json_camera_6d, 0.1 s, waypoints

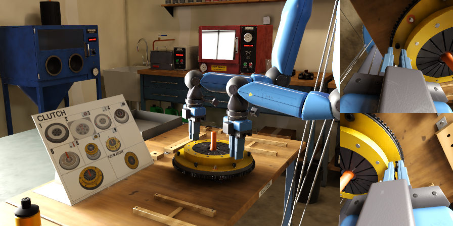R 96 92 1433, 1 97 23, -44 -20 87, 11. L 221 137 1211, 2 97 23, -44 -20 87, 17. Base. Camera 1343, -1 -97 -23
{"right": {"position": [0.096, 0.092, 1.433], "rotation": [-0.896, 0.109, -0.431, -0.444, -0.202, 0.873], "gripper": 0.011}, "left": {"position": [0.221, 0.137, 1.211], "rotation": [-0.896, 0.118, -0.428, -0.443, -0.201, 0.874], "gripper": 0.017}, "base": [0.000, 0.000, 0.000]}

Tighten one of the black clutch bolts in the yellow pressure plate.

{"right": {"position": [0.095, 0.092, 1.432], "rotation": [-0.896, 0.110, -0.431, -0.445, -0.203, 0.872], "gripper": 0.000}, "left": {"position": [0.220, 0.137, 1.210], "rotation": [-0.900, 0.118, -0.421, -0.436, -0.201, 0.877], "gripper": 0.017}, "base": [0.000, 0.000, 0.000]}
